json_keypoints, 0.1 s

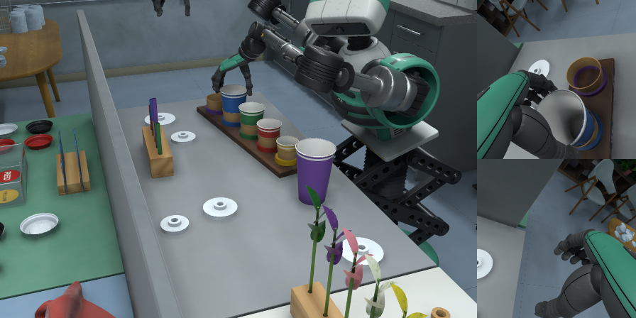R 580 -397 1112, 0 0 -100, 94 -35 0, 76, tips 15 1 125, 21 92 126, 4 92 125, -12 92 122, -27 93 108. L 445 -176 909, -5 -4 -100, -71 70 1, 86, tips 16 4 124, 21 -98 125, 4 -97 126, -13 -93 121, -27 -93 108. Base. Camera 922 1284 1495, -28 -83 -48, -95 32 0
{"right": {"points": [580.3, -396.3, 1232.2, 535.0, -379.9, 1112.4, 624.7, -413.3, 1112.1], "thumb": [15.4, 1.4, 124.8], "index": [21.2, 92.5, 125.8], "middle": [4.1, 91.8, 125.4], "ring": [-12.4, 92.5, 121.9], "little": [-27.1, 92.7, 107.9]}, "left": {"points": [450.5, -171.4, 1029.2, 407.1, -138.3, 909.8, 482.6, -213.3, 908.9], "thumb": [15.7, 3.9, 124.2], "index": [20.7, -98.3, 125.1], "middle": [4.0, -96.9, 125.6], "ring": [-12.5, -93.4, 121.4], "little": [-27.5, -92.7, 107.9]}, "base": [0.0, 0.0, 0.000]}

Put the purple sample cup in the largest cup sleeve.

{"right": {"points": [580.3, -396.2, 1232.3, 535.0, -379.8, 1112.4, 624.7, -413.2, 1112.1], "thumb": [15.4, 1.2, 124.9], "index": [21.1, 92.7, 125.8], "middle": [4.1, 92.0, 125.5], "ring": [-12.3, 91.9, 121.9], "little": [-27.4, 93.6, 107.7]}, "left": {"points": [451.7, -169.2, 1038.8, 404.9, -132.7, 919.4, 487.2, -214.4, 918.5], "thumb": [15.7, 13.8, 121.7], "index": [20.7, -106.9, 123.1], "middle": [4.0, -108.0, 124.1], "ring": [-12.5, -106.9, 120.4], "little": [-27.5, -104.0, 102.3]}}
